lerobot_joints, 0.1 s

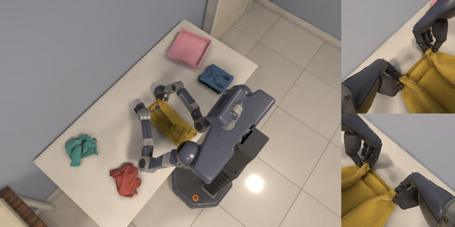R joints -49 34 66 78 -3 -63 -33, 566 -89 19, 0 14 -99, 96 26 4, 3, tips 16 33 125, 22 51 126, 4 52 126, -13 47 122, -28 49 109. L joints 32 45 -81 74 36 -46 26, 569 53 19, -1 -15 -99, -94 34 -4, 3, tips 16 -34 124, 21 -54 126, 4 -51 125, -13 -47 122, -28 -49 109. Torso joints 601. Base. Camera -60 551 1747, 25 -32 -91, -75 -66 2
{"right_j1.pos": -48.8, "right_j2.pos": 33.8, "right_j3.pos": 65.8, "right_j4.pos": 77.8, "right_j5.pos": -3.4, "right_j6.pos": -62.6, "right_j7.pos": -33.2, "right_grip.pos": 3, "right_thumb_x.pos": 15.9, "right_thumb_y.pos": 33.4, "right_thumb_z.pos": 124.8, "right_index_x.pos": 22.0, "right_index_y.pos": 51.2, "right_index_z.pos": 125.9, "right_middle_x.pos": 4.2, "right_middle_y.pos": 52.0, "right_middle_z.pos": 126.2, "right_ring_x.pos": -12.7, "right_ring_y.pos": 47.0, "right_ring_z.pos": 122.0, "right_little_x.pos": -28.1, "right_little_y.pos": 49.0, "right_little_z.pos": 109.1, "left_j1.pos": 32.4, "left_j2.pos": 45.3, "left_j3.pos": -80.7, "left_j4.pos": 74.4, "left_j5.pos": 36.0, "left_j6.pos": -46.2, "left_j7.pos": 26.3, "left_grip.pos": 3, "left_thumb_x.pos": 15.6, "left_thumb_y.pos": -34.4, "left_thumb_z.pos": 123.7, "left_index_x.pos": 20.8, "left_index_y.pos": -54.0, "left_index_z.pos": 125.6, "left_middle_x.pos": 4.3, "left_middle_y.pos": -50.9, "left_middle_z.pos": 125.2, "left_ring_x.pos": -12.9, "left_ring_y.pos": -47.2, "left_ring_z.pos": 121.8, "left_little_x.pos": -28.0, "left_little_y.pos": -49.1, "left_little_z.pos": 109.5, "t1.pos": 600.6, "forward.pos": 0.0, "left.pos": 0.0, "turn_left.pos": 0.0}

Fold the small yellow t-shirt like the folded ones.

{"right_j1.pos": -49.8, "right_j2.pos": 33.7, "right_j3.pos": 65.6, "right_j4.pos": 80.6, "right_j5.pos": -3.8, "right_j6.pos": -65.0, "right_j7.pos": -32.2, "right_grip.pos": 0, "right_thumb_x.pos": 16.6, "right_thumb_y.pos": 49.0, "right_thumb_z.pos": 119.9, "right_index_x.pos": 20.6, "right_index_y.pos": 41.4, "right_index_z.pos": 122.0, "right_middle_x.pos": 3.7, "right_middle_y.pos": 47.7, "right_middle_z.pos": 124.2, "right_ring_x.pos": -12.7, "right_ring_y.pos": 46.9, "right_ring_z.pos": 122.0, "right_little_x.pos": -27.9, "right_little_y.pos": 49.8, "right_little_z.pos": 109.1, "left_j1.pos": 33.3, "left_j2.pos": 45.7, "left_j3.pos": -80.3, "left_j4.pos": 77.1, "left_j5.pos": 35.9, "left_j6.pos": -48.8, "left_j7.pos": 27.0, "left_grip.pos": 0, "left_thumb_x.pos": 16.5, "left_thumb_y.pos": -46.2, "left_thumb_z.pos": 120.0, "left_index_x.pos": 20.2, "left_index_y.pos": -45.8, "left_index_z.pos": 122.6, "left_middle_x.pos": 4.5, "left_middle_y.pos": -47.6, "left_middle_z.pos": 123.6, "left_ring_x.pos": -12.8, "left_ring_y.pos": -47.7, "left_ring_z.pos": 121.7, "left_little_x.pos": -27.9, "left_little_y.pos": -49.1, "left_little_z.pos": 109.5, "t1.pos": 600.5, "forward.pos": 0.0, "left.pos": 0.0, "turn_left.pos": 0.0}
